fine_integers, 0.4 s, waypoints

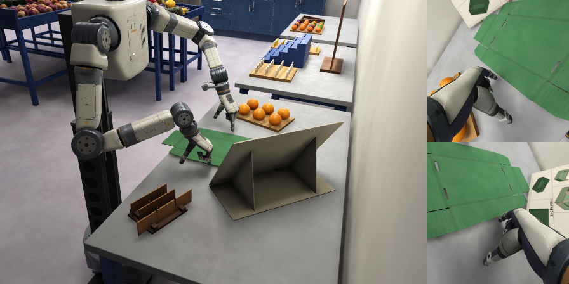R 416 -174 886, -18 -10 -98, 85 49 -21, 69, tips 15 -12 123, 17 99 125, 6 44 75, -10 40 66, -22 39 60. L 452 180 886, -18 10 -98, -85 49 21, 69, tips 15 12 123, 17 -100 125, 6 -44 74, -10 -40 66, -22 -39 60. Base. Camera 700 -1263 1624, -17 85 -50, 97 22 4
41603,-17354,88564,-15119,-26198,2759,6874,1512,-1222,12299,1694,9913,12541,637,4389,7452,-989,4021,6640,-2169,3948,5953,45218,18038,88558,15143,-26207,-2740,6915,1515,1223,12300,1675,-9996,12517,637,-4388,7448,-996,-3968,6636,-2162,-3874,5965,0,0,0

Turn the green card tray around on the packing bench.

52436,-17517,88927,-15430,-30261,3149,7189,1492,-1200,12307,1539,10513,12387,639,4388,7442,-969,4050,6681,-2126,3874,6022,42048,3280,89407,13325,-29160,-1380,7128,1510,1202,12308,1496,-10562,12413,639,-4386,7438,-1051,-3947,6685,-2054,-3842,5990,2,-4,-5
